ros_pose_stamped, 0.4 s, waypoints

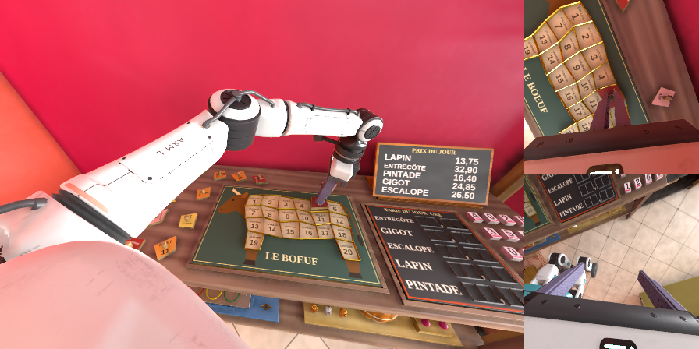R 335 -382 269, 0 0 -100, 0 -100 0, 128. L 582 135 51, -5 17 -98, 97 25 0, 11. Base. Head 36 38. Camera 140 51 467, 64 46 -62, 59 -81 0
right_pose: {position: {x: 0.3352, y: -0.3822, z: 0.2690}, orientation: {x: 1.000, y: -0.001, z: 0.000, w: 0.000}}
right_gripper: {position: 0.1280}
left_pose: {position: {x: 0.5824, y: 0.1351, z: 0.0514}, orientation: {x: -0.611, y: -0.787, z: -0.051, w: 0.070}}
left_gripper: {position: 0.0113}
base: {forward: 0.0000, left: 0.0000, turn_left: 0.000}
head: {pan: 0.628, tilt: 0.663}

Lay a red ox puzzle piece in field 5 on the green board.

right_pose: {position: {x: 0.3351, y: -0.3822, z: 0.2690}, orientation: {x: 1.000, y: -0.001, z: 0.000, w: 0.000}}
left_pose: {position: {x: 0.5825, y: 0.1351, z: 0.0410}, orientation: {x: -0.611, y: -0.787, z: -0.052, w: 0.069}}
left_gripper: {position: 0.0001}
head: {pan: 0.626, tilt: 0.663}
